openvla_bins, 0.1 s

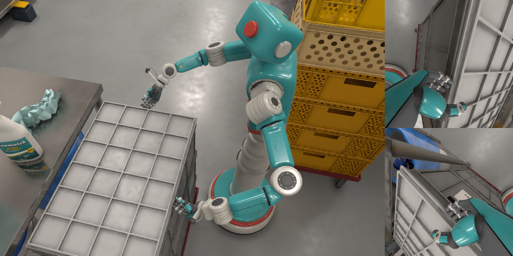R -198 -106 1214, -58 65 -48, -17 48 86, 34, tips 10 9 82, 14 53 83, 3 53 83, -8 52 80, -18 54 72. L -51 240 964, -84 -44 32, 11 -72 -68, 34, tips 10 -8 82, 14 -52 83, 3 -53 82, -8 -54 81, -18 -54 72. Camera 1772, 0 -59 -81

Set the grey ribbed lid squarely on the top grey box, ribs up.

128 128 128 128 128 128 136 128 128 128 128 128 128 128 128 128 128 128 128 128 128 128 128 128 128 128 128 128 140 128 128 128 128 128 128 128 128 128 128 128 128 128 128 128
